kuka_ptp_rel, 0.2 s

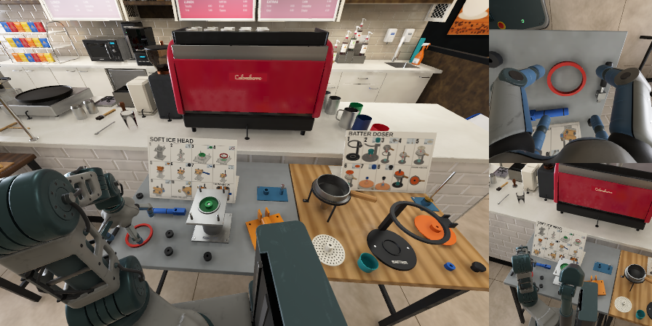R joints 36 36 -5 139 -2 33 -14, 299 -378 87, 10 -19 -98, 55 -81 21, 125, tips 0 -72 158, 72 0 158, 0 72 157, -73 0 157. Torso joints 560. Base. Head -98 39. Camera -71 78 723, -10 -77 -64, -99 13 0

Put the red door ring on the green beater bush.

PTP_REL {A1 1.13, A2 -2.55, A3 8.73, A4 -6.48, A5 1.14, A6 4.64, A7 0.67}
GRIP(125.2)
